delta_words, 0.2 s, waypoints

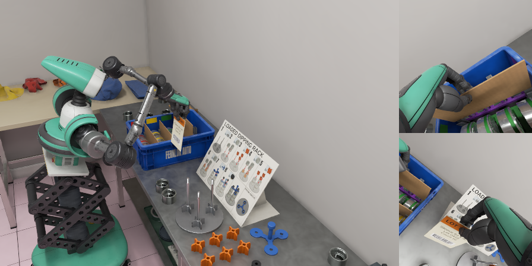R -77 735 1460, 1 100 -2, 89 0 45, 0, tips 15 40 124, 23 51 125, 7 52 125, -10 43 56, -22 42 51. L -78 870 1746, 15 99 6, -87 16 -47, 0, tips 15 -40 124, 24 -52 125, 6 -54 124, -10 -42 56, -22 -41 51. Base. Camera 1059, 1 49 87, 100 -1 0

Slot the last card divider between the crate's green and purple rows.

R left 1t504519492i498490496m499492496r500499500l501500501 L down 4 near 1 tipaway 0t503482492i497509496m500507497r500500500l500500500 B500500500
